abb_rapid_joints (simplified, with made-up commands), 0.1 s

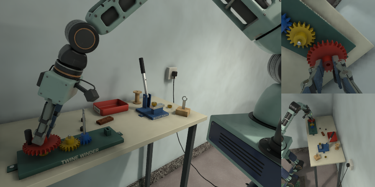R joints -52 41 32 98 -44 26 30, 180 609 78, 7 40 -91, -98 19 0, 22. Torso joints 318. Camera -257 454 316, 93 -23 -27, -23 -97 5
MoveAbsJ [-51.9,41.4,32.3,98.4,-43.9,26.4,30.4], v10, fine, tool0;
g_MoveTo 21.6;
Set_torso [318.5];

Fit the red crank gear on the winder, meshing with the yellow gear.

MoveAbsJ [-52.4,41.8,31.6,98.5,-44.3,25.7,30.9], v40, fine, tool0;
g_MoveTo 12.0;
